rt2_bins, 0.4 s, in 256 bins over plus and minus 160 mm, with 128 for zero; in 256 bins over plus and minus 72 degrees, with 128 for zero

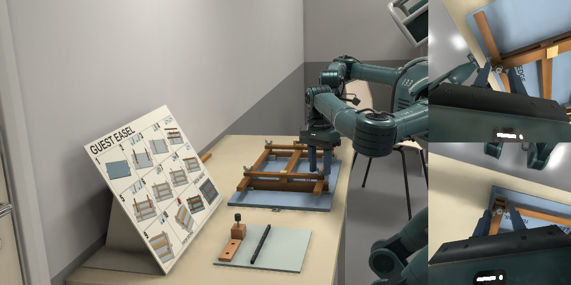R 351 -65 864, 0 0 -100, -45 89 0, 39. L 356 234 861, -1 0 -100, 83 -55 -1, 39. Base. Camera 214 1632 1323, 30 -92 -26, -95 -29 -6

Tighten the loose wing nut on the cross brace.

0 128 128 128 128 128 198 164 128 128 128 128 128 198 164 128 128 128
